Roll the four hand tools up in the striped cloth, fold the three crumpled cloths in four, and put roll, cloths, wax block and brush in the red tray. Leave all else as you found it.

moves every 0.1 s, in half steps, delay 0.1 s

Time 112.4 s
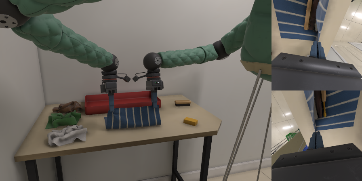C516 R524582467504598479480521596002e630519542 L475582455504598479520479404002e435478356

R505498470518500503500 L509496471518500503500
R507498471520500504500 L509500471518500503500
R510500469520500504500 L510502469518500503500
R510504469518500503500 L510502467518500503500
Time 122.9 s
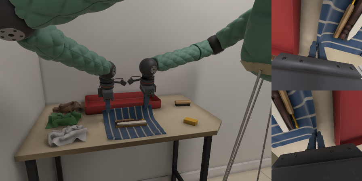C516 R515588490496598518478481596007e623511545 L466590480496598518522519404007e436485356

R510476467520500504500e465492492 L510480469520500504500
R508480465520500504500e464498487 L508482467519500506500
R511486463520500504500e464504485 L508488469519500506500
R511488463520500504500 L510492469520500504500
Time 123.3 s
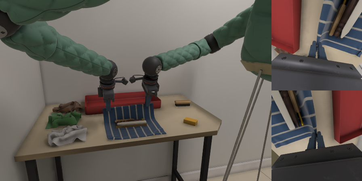C516 R517584482493594533479466592005e616509543 L468586473493594533521534408007e437484343

R511496463520500504500 L510496467520500504500
R511500463520500504500 L508498469520500504500
R511506463522500504500 L510504469521500506500
R510508465522500504500 L509506471521500506500
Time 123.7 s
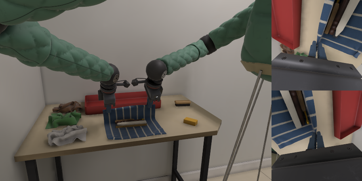C516 R518583474490588547480452586005e608512538 L469586466490588547520548415007e439486329

R510510469522500504500 L507510473522500504500
R509514471522500504500 L509512475522500504500
R509518473520500504500 L506516477521498506500
R508520477520500504500 L507518481521500506500
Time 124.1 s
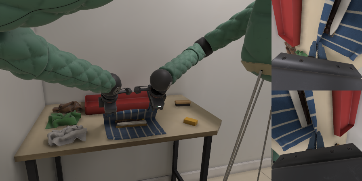C516 R520587468487578561482438576005e600516531 L471588460487578561518562424007e443491318

R507522481519500506500e465512469 L507518485520500504500
R505524485519500506500 L504518487520500504500
R504522489518500503500 L504516491519500506500
R506518491516500503500 L503514492515500505500
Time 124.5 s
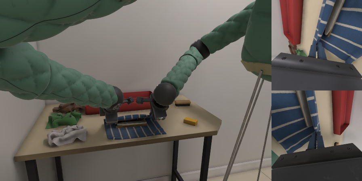C516 R521592464484568572484427566005e593519525 L471593457485568572516573434006e447497311

R505512495512500502500 L505510495512500502500
R503506496508500501500 L505506497508500501500
hold
R504500501500500500495 L502498500502500500500
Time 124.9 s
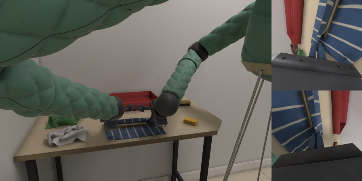C516 R521595463484562577485421560004e591520522 L472596456484562577515578440006e450501308

R504498501500500500500
hold
hold
R502498498
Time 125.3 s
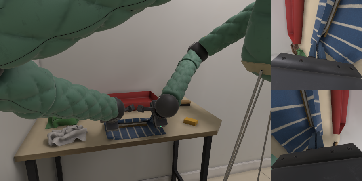C516 R521595463484562577485421560003e591520522 L472596456484561577515579440006e450501308

hold
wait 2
R504498501498500502518 L502498498498500502514
R504498499496502501500 L502498498496500501515e491492517
R502496498494502501500 L504496501494502501500
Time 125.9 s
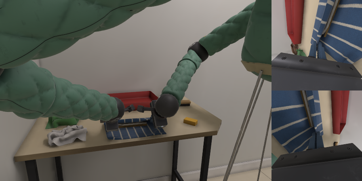C516 R521595463483563576486422561003e592521523 L472596456484562577514578439013e449500309

R502496498494502501514 L504496501494502501500
R502498500494500499500 L502496498494500499500
R502498498494500499500 L503496496494500499503
R503492492492500499500 L503494492492500499500
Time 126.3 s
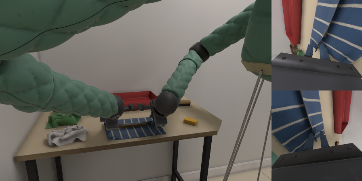C516 R521595463484566573486425565022e594521524 L472596456484566574514575436024e448497310

R506490487488500498504 L506490489488500498500
R507488481484500497500 L507486483482500497500
R508486477480500496503e511500508 L506484477478500496505
R506486477476500496500e515500509 L509488473476500496500
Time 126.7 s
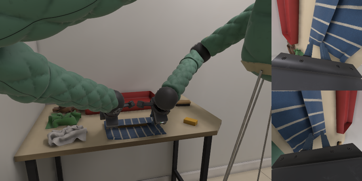C516 R522593459486574566485432572029e596522525 L472594453486573566516568428029e445491312

R506492477474500495500e521506510 L509492471474500495500
R508498477472500495500e525510509 L510496469470500495500
R510500479470500495505 L512498468471500493505
R510500477470500495500 L514498468471500493500
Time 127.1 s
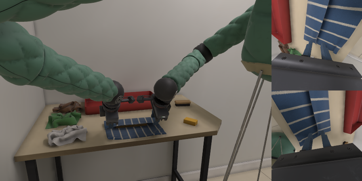C516 R523592454489586550482449584034e603524527 L474593446489586550518551416034e442485315

R510502477470500495500 L512500468469500494500
R508504477469500494500 L512504468467500494500
R509508475467500494500 L510508469467500494500
R509514471465500492500 L510514469467500494500
